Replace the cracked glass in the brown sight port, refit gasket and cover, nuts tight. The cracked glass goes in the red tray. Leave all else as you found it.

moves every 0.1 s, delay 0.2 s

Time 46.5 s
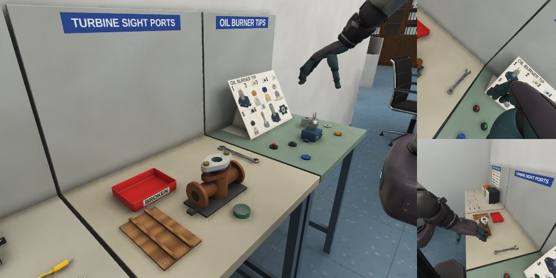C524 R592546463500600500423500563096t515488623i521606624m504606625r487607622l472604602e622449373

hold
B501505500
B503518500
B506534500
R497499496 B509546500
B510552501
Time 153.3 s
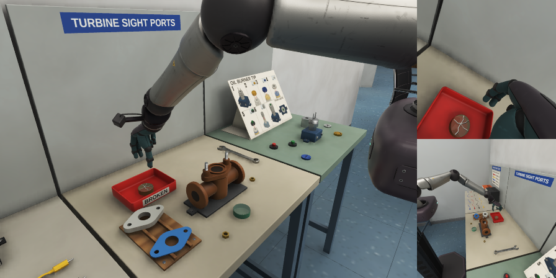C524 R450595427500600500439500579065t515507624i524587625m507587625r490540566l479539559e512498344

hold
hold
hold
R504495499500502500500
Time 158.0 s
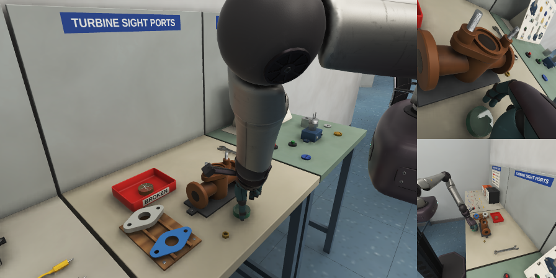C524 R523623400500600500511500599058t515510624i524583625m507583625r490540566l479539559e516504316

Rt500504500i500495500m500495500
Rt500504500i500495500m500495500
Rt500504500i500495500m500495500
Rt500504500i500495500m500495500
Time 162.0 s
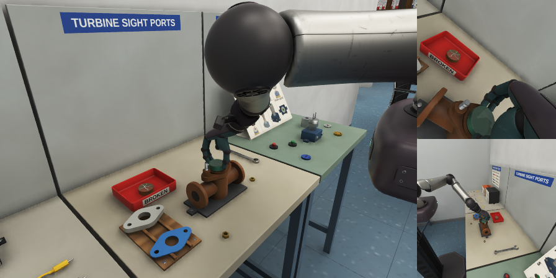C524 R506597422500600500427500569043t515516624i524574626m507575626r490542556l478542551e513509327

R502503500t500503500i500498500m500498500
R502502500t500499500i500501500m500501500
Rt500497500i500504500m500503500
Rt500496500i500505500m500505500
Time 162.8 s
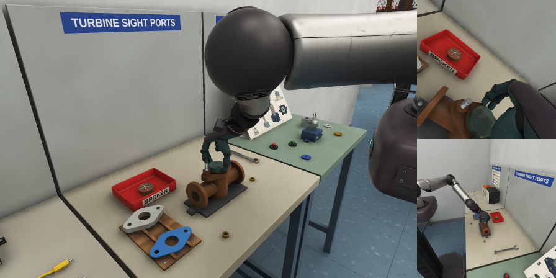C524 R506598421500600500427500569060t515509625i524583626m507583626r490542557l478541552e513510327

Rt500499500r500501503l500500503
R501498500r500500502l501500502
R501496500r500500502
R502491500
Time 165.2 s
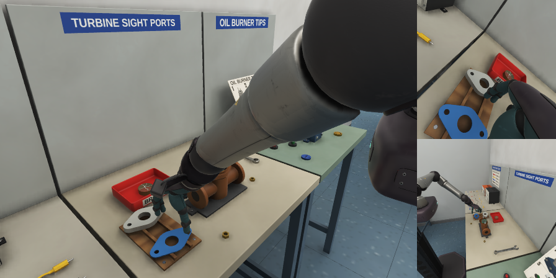C524 R477610371500600500427500569084t515497625i524596626m507597625r490540566l479539560e529504291

hold
R502502500
hold
hold
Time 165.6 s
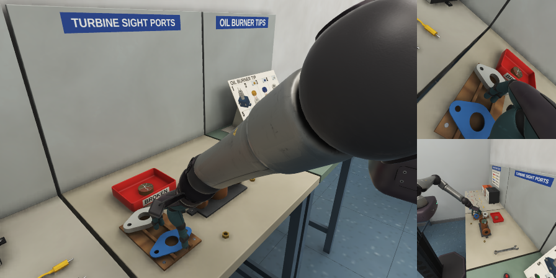C524 R477617370500600500428500569084t515497625i524596626m507597625r490540566l479539560e529511291

hold
R501503500
R501507500
R502511500
R502511501
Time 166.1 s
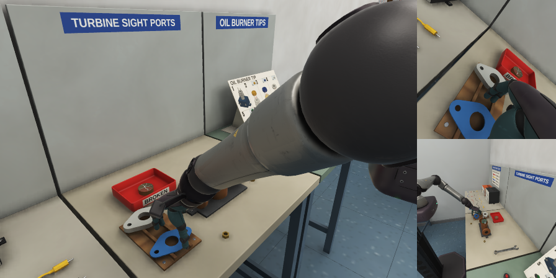C524 R477618370500600500427500569084t515497625i524596626m507597625r490540566l479539560e529512291

R502509500
R501506500t500504500i500496500m500494501
R501503500
R501502500i500496500m500495500
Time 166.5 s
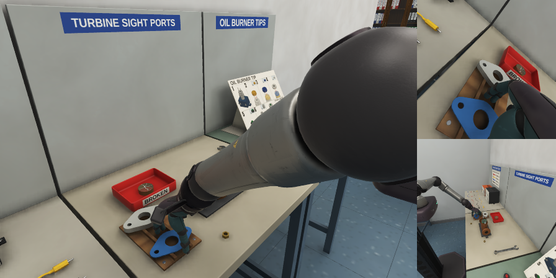C524 R477621370500600500427500569084t515497625i524596626m507596625r490540566l479539560e529515291

Rt500503500i500496500m500495500
Rt500503500i500496500m500495500
Rt500503500i500496500m500495500
Rt500503500i500496500m500495500
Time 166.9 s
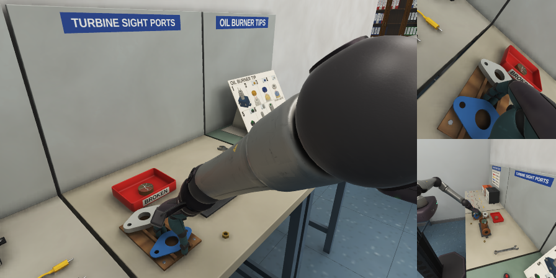C524 R477622370500600500427500569073t515502625i524591626m507590625r490540566l479539560e529516291

Rt500498500i500496500m500500499
Ri500496500m500501500
Rt500505500i499500500m500498500
Rt500512500i499499500m500495500r500501498l500500498
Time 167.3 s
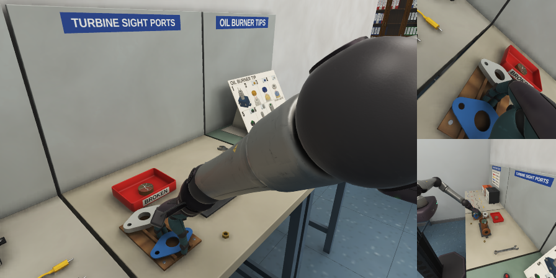C524 R477622370500600500427500569069t515502625i524586626m506586625r490540566l479539560e529516291

Rt501516500i499496500m500493499r500500497l501500497
Rt500513500i500494500r500500497
R502498501t500513500i500492500m500491499r500500497l501501497
R502495501r500500497
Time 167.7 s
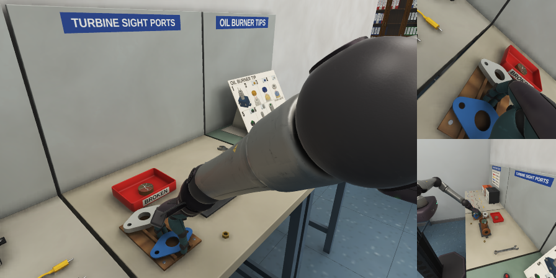C524 R477622370500600500427500569067t515505625i523587626m506586625r490540564l479539558e529516291

R501490500r500500497l500500498
R501484500i499494500m500493499r500500497l500500498
R503474503e500479498
R505464508r500501497l500501498
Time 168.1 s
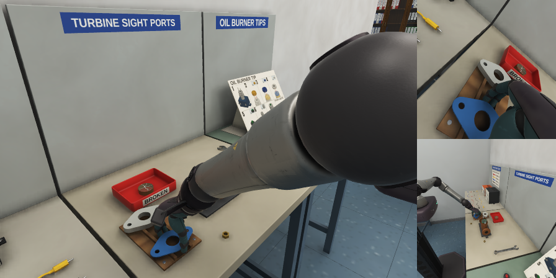C524 R477621370500600500427500569066t515504625i524586626m507585625r490540561l479540555e529515291

R511455517
R516450527e497466506
R522451538r499501499l500501499e494476512
R526455544
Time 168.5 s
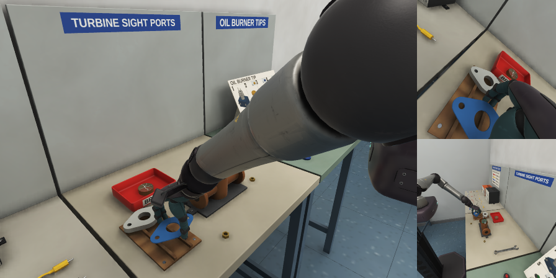C524 R479608373500600500427500569066t515504625i524586626m507585625r490541557l479541552e529503292

R529462549
R530466551r500502499e484492527
R531471554e481498533
R531474555e480501538
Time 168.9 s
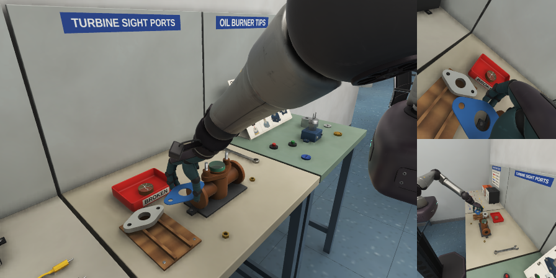C524 R487593389500600500427500569066t515504625i524586626m507585625r490542556l478542551e524497299

R532479556e479501544
R532483556e480504548
R530492551e482508547
R526501543e486512544
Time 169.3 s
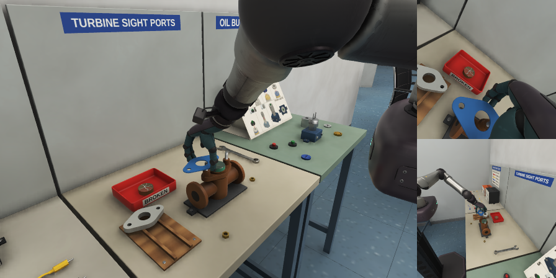C524 R496585406500600500427500569066t515504625i524586626m507585625r490543556l478542551e519497309

R517510527e491515529
R509516513
R503515502
R501512500
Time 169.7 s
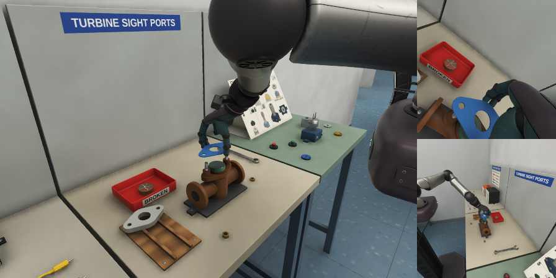C524 R505584422500600500427500569066t515504625i524586626m507585625r490543556l478542551e514501325

R501508500
R501505500
hold
hold
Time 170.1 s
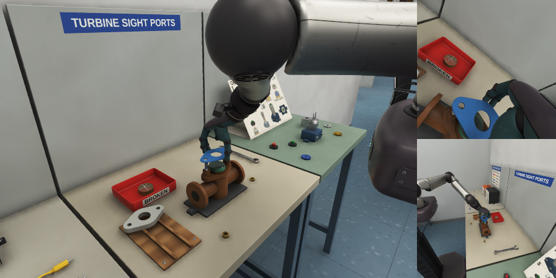C524 R505589422500600500427500569066t515504625i524586626m507585625r490543556l478542551e513504326

hold
R502499500500498500500
R503499500
R503499500500498500500
hold
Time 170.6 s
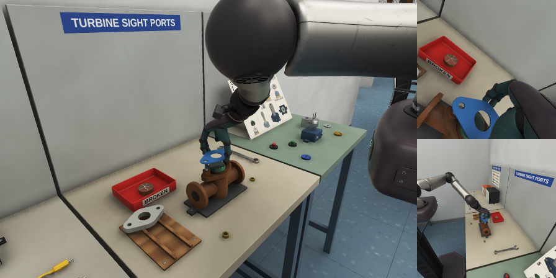C524 R505590422500600500427500568066t515504625i524586626m507585625r490543556l478542551e513505326

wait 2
R502500500
hold
R502501500
R502502500
R502503500
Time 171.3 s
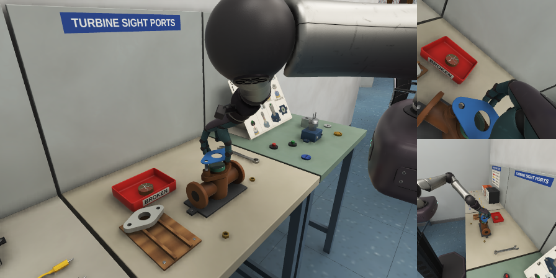C524 R506590422500600500426500567066t515504625i524586626m507585625r490543556l478542551e513505326

R501504500
R501505500
R501506500
R501507500e500509500
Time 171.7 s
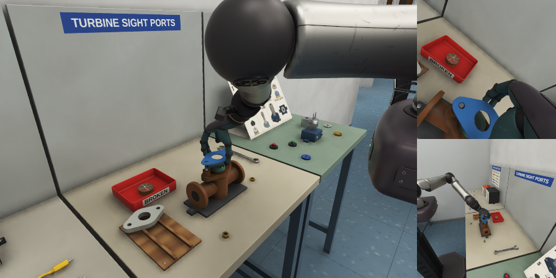C524 R506591422500600500426500567066t515504625i524586626m507585625r490543556l478542551e513506327

R501507500
R502507500
R502506500
R502506501
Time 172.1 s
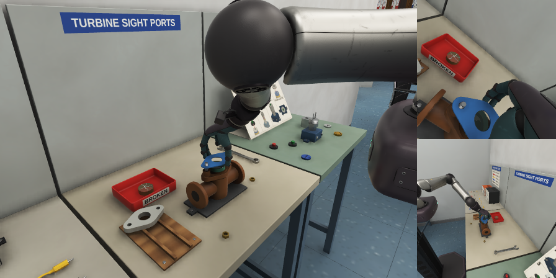C524 R506594422500600500426500567066t515504625i524586626m507585625r490543556l478542551e513508327

R501506501t500509500i500496500m499495499
R501504500t500502500i500499500m500499500
R501503500t500499500i500502500m500502500
Rt500497500i500504500m501504500
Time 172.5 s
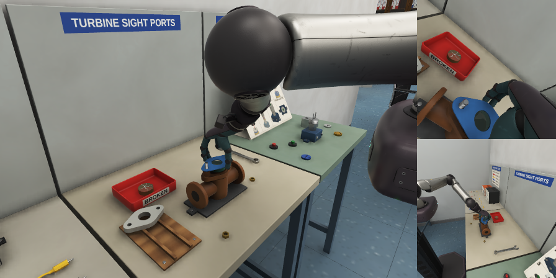C524 R506596422500600500426500567067t515504624i524586626m506585625r490543556l478542551e513510327

Rt500494500i500508500m500509500r500499501l500500501
Rt500493500i500508500m500509500r500498504l501498503
R502499500t500498500m500506500r500499503l500499503
Rm500502500r500499506l500498505
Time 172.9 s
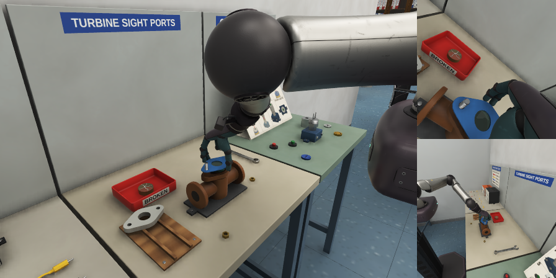C524 R506597422500600500426500567076t515500624i524591626m507590625r490543556l478542551e513510327

R502498500l500500503
R501496500l500500503
R501493500r500500502l501500502
R501488500r500500502
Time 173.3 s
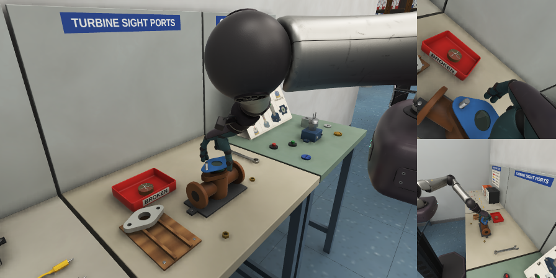C524 R506597422500600500426500567083t515498624i524596626m507596626r490541563l478540557e513510327

R499483499r500500502e501489496
R493478494l500500501e503485490
R483478488r500499501l500499501e505482483
R468485479e507480475
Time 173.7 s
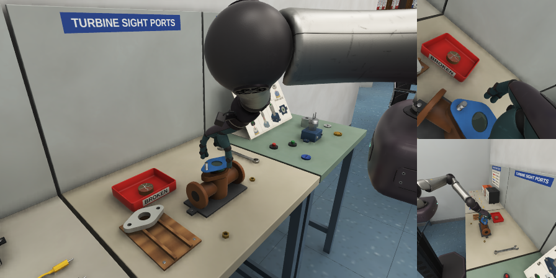C524 R506593422500600500426500567083t515498624i524596626m507596626r490541565l479540559e513508327

R457495472e509485472
R451507468500501501500e509492473
R451515468e508497477
R451518468e507501480
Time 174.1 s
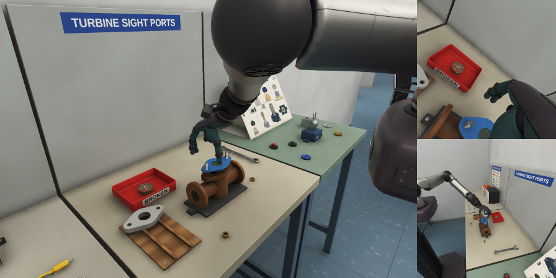C524 R494588414500600500426500567083t515498624i524596626m507596626r490540566l478539560e516501317

R453521469e505503486
R454525469e503506491
R455528470e501507496
R457531471500501500500e499511500
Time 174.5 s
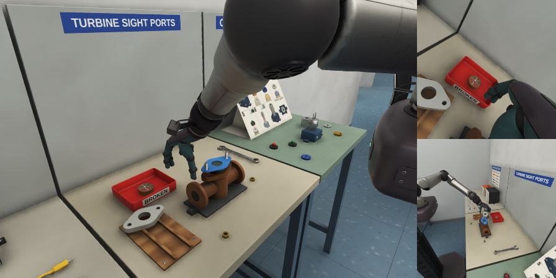C524 R478594404500600500427500568083t515498624i524596626m507596626r490540566l478539560e517501312

R461533474
R468533479
R476531485
R487524491
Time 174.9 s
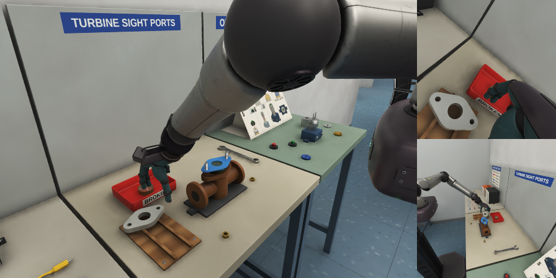C524 R461607393500600500427500569083t515498624i524596626m507596626r490540566l478539560e517505313

R494517496
Re500509500
R501503500
hold
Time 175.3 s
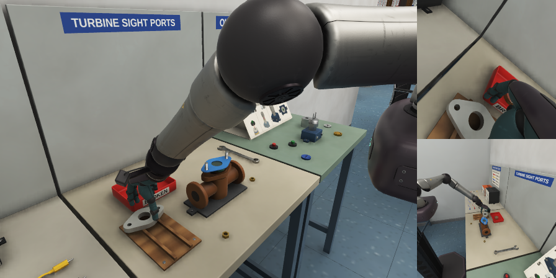C524 R456615390500600500427500569083t515498624i524596626m507596626r490540566l478539560e516508315

hold
R501503499500501500500
R501506499
R501510499
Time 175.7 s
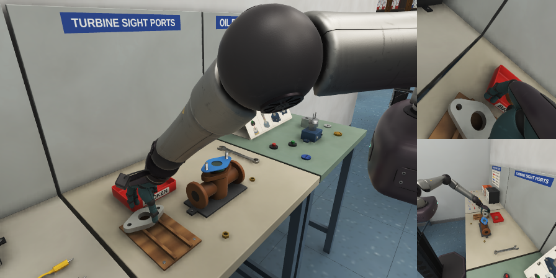C524 R456616390500600500427500569083t515498624i524596626m507596626r490540566l478539560e516510315

R502511500
R502509500
R501506500t500505500i500496500m500495500
R501503500
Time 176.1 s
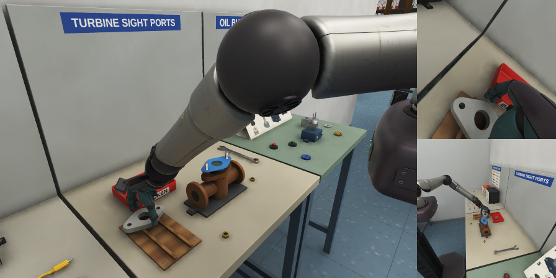C524 R456619389500600500428500569083t515498624i524596626m507596626r490540566l478539560e516512316

R502502501t500504500i500496500m500495500
R502501501t500504500i500496500m500495500
Rt500504500i500496500m500495500
Rt500504500i500496500m500500499
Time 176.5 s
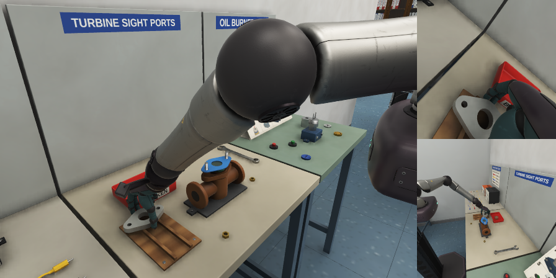C524 R455621389500600500428500569074t515503625i524592626m506591626r490540566l478539560e516513316

Rt499500500i500501500m500501500
Rt500511500i500496500m500494499r500500499l501501499
Rt501523498i499489500m500487499r500500497l501500497
Rt502532495i499483499m499483497l501500497
Rr500500497
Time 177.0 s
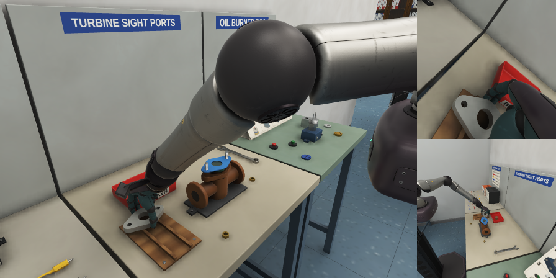C524 R455621389500600500428500569066t515508625i524589625m507589625r490540565l479539558e516513316

Rt502532495i499482499m500482497r500500497l501500497
Rr500500497
R502497500r500500497l500500498
R502495500r500501497l500500498
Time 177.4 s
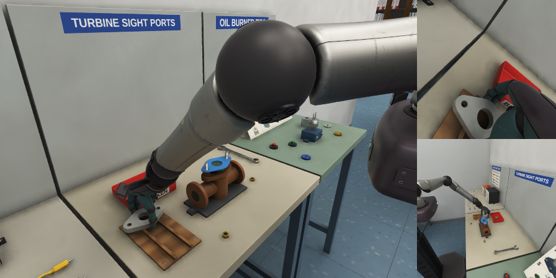C524 R455621389500600500428500569065t515508625i524588625m506588625r490540561l479539555e516513316

R502490500e501494497
R502483500e501490496
R504471502t502533494r499501498l500501499
R508460504
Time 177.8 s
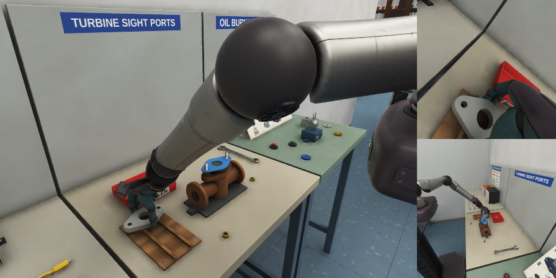C524 R456619389500600500428500569065t515508625i524588625m507588625r491540558l479539553e516511315

R518451511e505469490
R528448517r500502499l500501499
R538450523
R544454527e504479497
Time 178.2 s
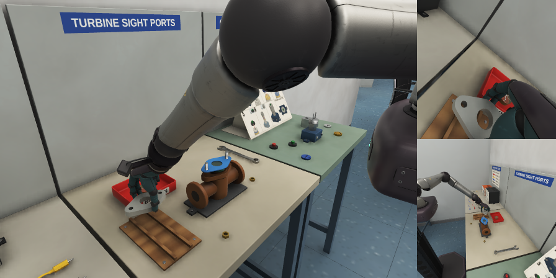C524 R459606391500600500428500569065t515508625i524588625m507588625r490541557l479540552e517504313

R549460529
R552465531
R553470532e498491510
R555474534e495496516
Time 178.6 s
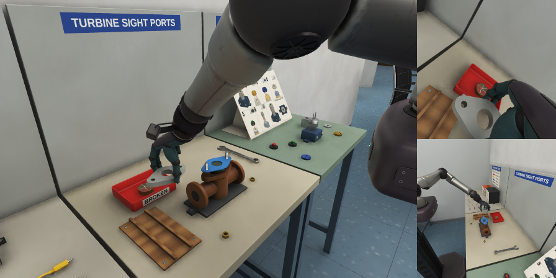C524 R476590402500600500428500569065t515508625i524588625m507588625r490543556l478541551e519495312

R556478534500499500500e493500520
R556482534
R551492531
R543500526e491511527
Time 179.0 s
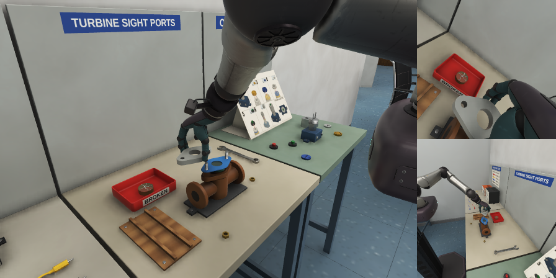C524 R495582414500600500427500569065t515508625i524588625m507588625r490543556l478541551e516494318

R528510516e493516519
R514515507
R504515501
R501511500
